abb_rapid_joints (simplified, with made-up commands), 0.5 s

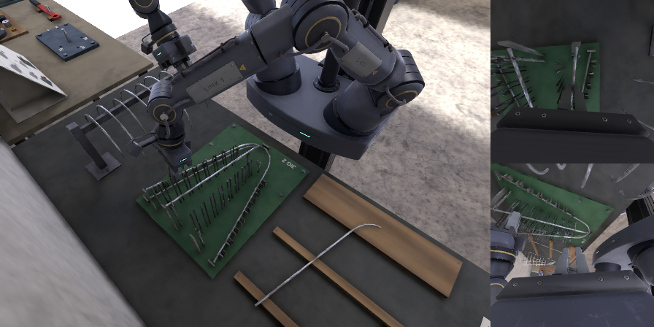R joints 21 8 6 113 19 65 43, 367 -204 226, 0 62 -78, -92 -30 -24, 12. L joints -38 64 -8 65 -18 54 34, 562 -102 106, 19 -2 -98, -16 -99 -1, 4. Torso joints 575. Base. Camera 720 299 684, -43 -40 -81, -66 75 -1
T_ROB_R: MoveAbsJ [20.7,8.1,5.6,112.6,18.8,65.4,43.4], v10, fine, tool0;
T_ROB_R: g_MoveTo 12.2;
T_ROB_L: MoveAbsJ [-37.7,64.1,-8.4,64.9,-18.0,53.6,33.6], v10, fine, tool0;
T_ROB_L: g_MoveTo 4.0;
Set_torso [574.9];
Set_base [0.0,0.0,0.0];

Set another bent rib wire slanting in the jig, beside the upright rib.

T_ROB_L: MoveAbsJ [-37.5,64.8,-8.2,64.4,-17.8,53.8,33.5], v10, fine, tool0;
T_ROB_L: g_MoveTo 19.0;
